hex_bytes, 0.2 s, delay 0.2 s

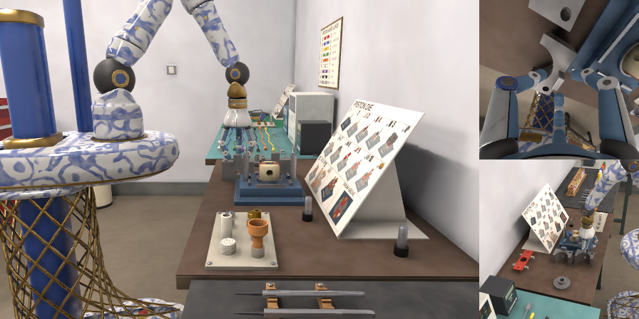R -7 246 1077, 0 100 0, -7 0 -100, 46, tips 0 -31 147, 26 15 147, -27 16 147. Base. Camera 337, 0 24 97, 100 1 0

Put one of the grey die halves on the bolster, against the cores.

7FF7FD91A800800800AD9800800800800800800800800800800800800
